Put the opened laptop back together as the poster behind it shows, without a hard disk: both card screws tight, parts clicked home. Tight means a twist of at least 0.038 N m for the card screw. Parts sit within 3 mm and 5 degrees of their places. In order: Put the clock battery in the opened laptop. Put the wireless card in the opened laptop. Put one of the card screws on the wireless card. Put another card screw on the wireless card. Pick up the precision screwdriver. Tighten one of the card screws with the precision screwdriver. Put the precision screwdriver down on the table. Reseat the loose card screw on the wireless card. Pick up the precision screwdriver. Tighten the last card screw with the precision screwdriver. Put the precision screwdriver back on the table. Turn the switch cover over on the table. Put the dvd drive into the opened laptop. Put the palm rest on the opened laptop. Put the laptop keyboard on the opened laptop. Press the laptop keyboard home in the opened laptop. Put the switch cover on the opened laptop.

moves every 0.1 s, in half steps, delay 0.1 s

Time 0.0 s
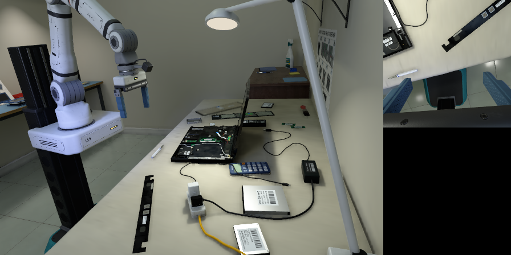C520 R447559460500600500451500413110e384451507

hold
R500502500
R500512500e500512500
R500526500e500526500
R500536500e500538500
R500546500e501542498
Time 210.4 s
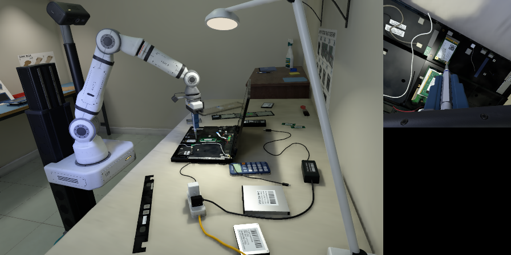C520 R497605532501600500468500595012e417499524

hold
hold
hold
R498522499499504502500
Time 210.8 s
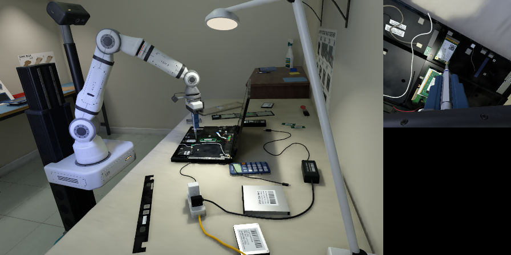C520 R497605532501600500468500595012e417499524

R498522499499506502500
R498522499499506502500
R498522499499508502500
R498522499499508502500
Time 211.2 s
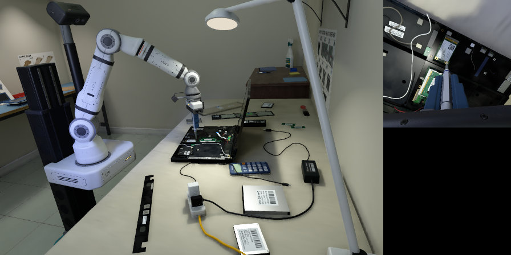C520 R497605532501600500471500596012e417499524

R498522499500506500500
hold
R498522499499504502500
hold
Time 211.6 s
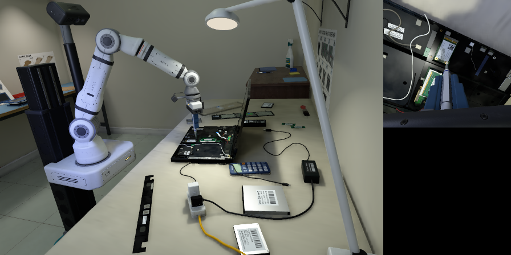C520 R497605532501600500474500596012e417499524

hold
hold
hold
hold
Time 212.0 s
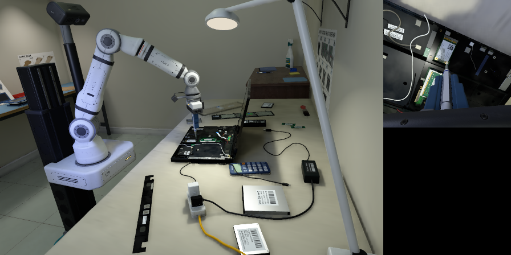C520 R497605532501600500474500597012e417499524

hold
hold
hold
R498508499
R498494499499494502500
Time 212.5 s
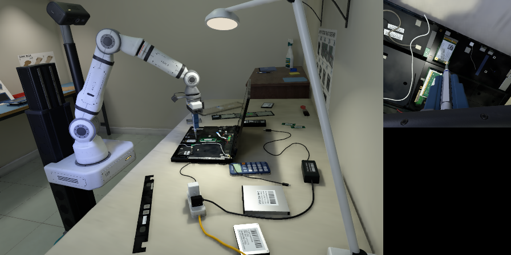C520 R497605532501600500474500597012e417499524

R497490501499458502500
R496488505500420500500
R497490503500402500500
R496492499500398500500
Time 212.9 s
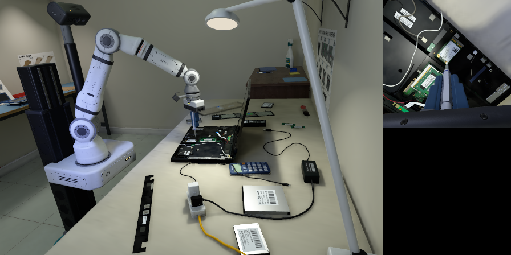C520 R496603532500600500439500579012e416498524

R493494495502398501500
R492496493502398501500
R492498493500398500500
R492500493500398500500
